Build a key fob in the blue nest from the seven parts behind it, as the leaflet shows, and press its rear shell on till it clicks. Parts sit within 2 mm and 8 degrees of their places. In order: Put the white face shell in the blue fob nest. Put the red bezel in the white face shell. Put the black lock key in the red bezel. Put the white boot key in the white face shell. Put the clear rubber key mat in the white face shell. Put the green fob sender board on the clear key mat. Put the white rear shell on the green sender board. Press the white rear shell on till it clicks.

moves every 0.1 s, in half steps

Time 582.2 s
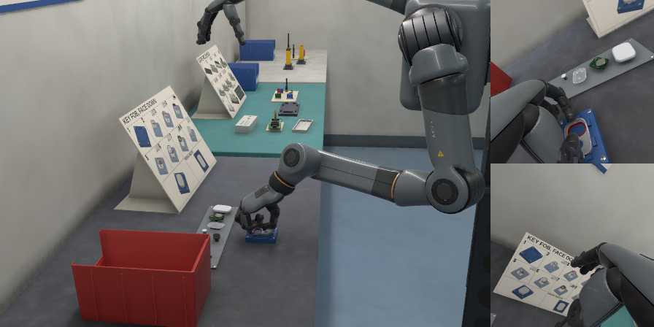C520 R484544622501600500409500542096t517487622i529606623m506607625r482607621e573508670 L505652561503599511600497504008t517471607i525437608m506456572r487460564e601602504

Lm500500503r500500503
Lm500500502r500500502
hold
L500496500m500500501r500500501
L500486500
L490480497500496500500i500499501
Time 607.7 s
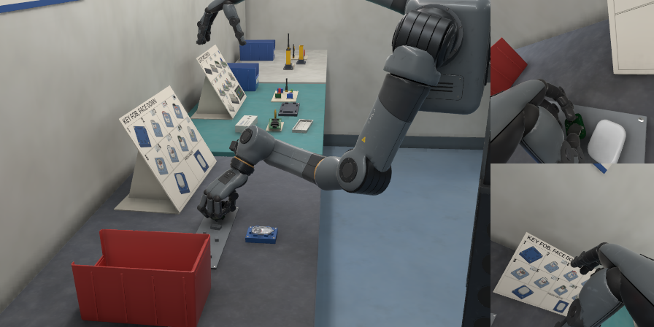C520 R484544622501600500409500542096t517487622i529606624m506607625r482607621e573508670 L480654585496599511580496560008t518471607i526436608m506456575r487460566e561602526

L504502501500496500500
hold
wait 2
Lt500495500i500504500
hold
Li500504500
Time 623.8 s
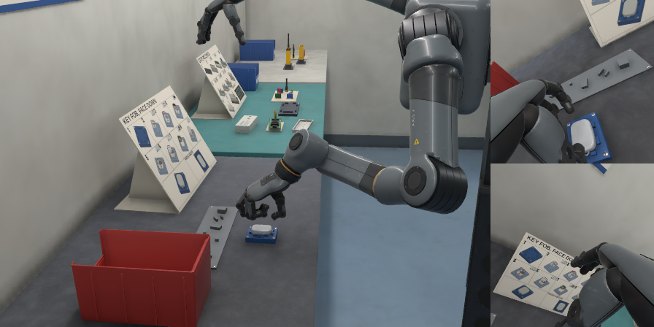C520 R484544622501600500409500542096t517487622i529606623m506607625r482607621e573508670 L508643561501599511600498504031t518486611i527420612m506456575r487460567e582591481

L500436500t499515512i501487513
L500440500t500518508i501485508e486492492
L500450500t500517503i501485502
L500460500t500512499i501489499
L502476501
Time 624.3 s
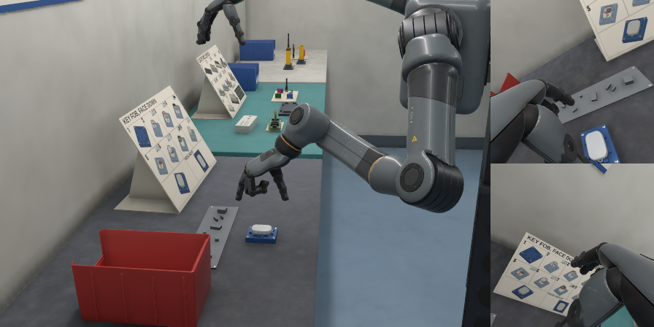C520 R484544622501600500409500542096t517487622i529606624m506607625r482607621e573508670 L508629561501599511600498504067t517510623i529396624m506456575r487460567e579590480

L500490500
L500498500
hold
hold
hold
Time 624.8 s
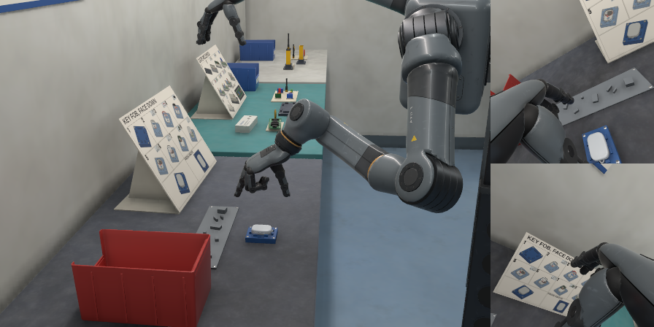C520 R484544622501600500409500542096t517487622i529606624m506607625r482607621e573508670 L508627561501599511600498504070t516512622i529394624m506456575r487460567e579590480

hold
hold
hold
hold
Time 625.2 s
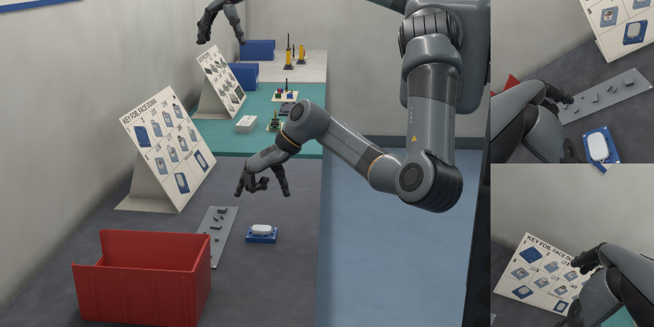C520 R484544622501600500409500542096t517487622i529606624m506607625r482607621e573508670 L508628561501599511600498504070t516512622i529394624m506456575r487460567e579590480

hold
hold
hold
hold
hold
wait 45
done
